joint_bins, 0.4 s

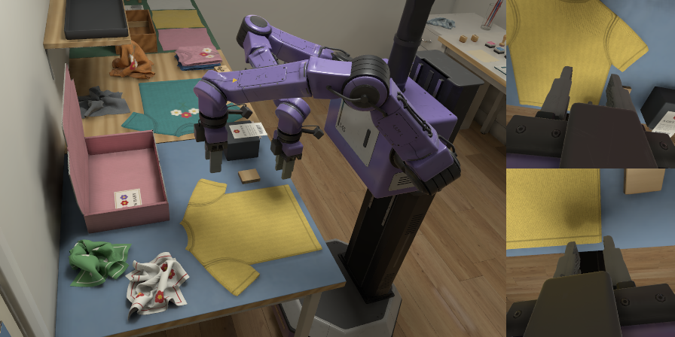R joints 111 31 75 132 -53 -90 118, 309 -46 82, 0 0 -100, 9 -100 0, 33. L joints 142 -13 29 71 14 -83 56, 537 -4 193, 0 1 -100, -2 -100 -1, 46. Torso joints 649. Base. Camera 750 825 896, -28 -71 -64, -95 31 7

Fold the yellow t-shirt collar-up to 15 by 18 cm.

126 126 124 131 120 135 142 81 86 121 157 107 82 137 161 106 128 128 128 128
